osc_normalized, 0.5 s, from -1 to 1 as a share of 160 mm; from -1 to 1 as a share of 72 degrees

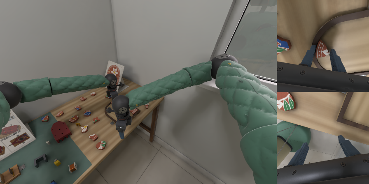R 553 -2 834, 0 0 -100, 94 -33 0, 81. L 855 59 793, 0 0 -100, -96 -29 0, 40. Base. Camera 151 -15 1422, 78 -13 -61, -17 -99 0

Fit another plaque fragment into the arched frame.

[-0.212, -0.025, 0.002, 0.000, 0.000, 0.000, -0.47, 0.006, -0.170, 0.250, -0.002, 0.001, -0.071, -0.30, 0.000, 0.000, 0.000]
